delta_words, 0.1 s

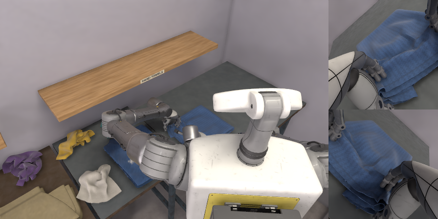R 177 1108 899, -3 100 -4, 65 5 76, 59, tips 12 13 134, 25 88 136, 7 89 135, -11 89 132. L 44 1109 1059, -4 100 -3, -84 -5 -54, 59, tips 12 -13 134, 25 -88 135, 6 -89 135, -12 -89 131. Base. Camera 1139, 0 67 74, 100 0 0

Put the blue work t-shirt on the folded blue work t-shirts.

R down 2 away 1 tipaway 2 cw 1 tipright 2 open 2t500500500i500500500m500500500r500501500 L down 2 tipaway 1 tipright 2 open 2t500501500i500500500m500500500r500500500
